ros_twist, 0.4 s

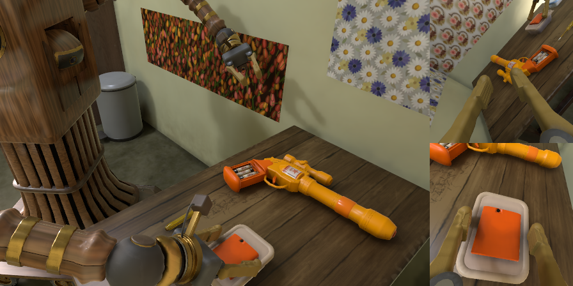R 576 -420 64, 59 57 -57, 70 -71 0, 84. L 615 58 205, 35 -90 -24, -88 -23 -41, 28. Camera 570 -762 521, -6 83 -55, 100 6 -1

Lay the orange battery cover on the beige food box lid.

right_twist: {linear: {x: -0.011, y: -0.010, z: 0.047}, angular: {x: 0.00, y: 0.01, z: 0.00}}
right_gripper: {position: 0.100}
left_twist: {linear: {x: 0.000, y: 0.000, z: 0.000}, angular: {x: 0.00, y: 0.00, z: 0.00}}
left_gripper: {position: 0.028}
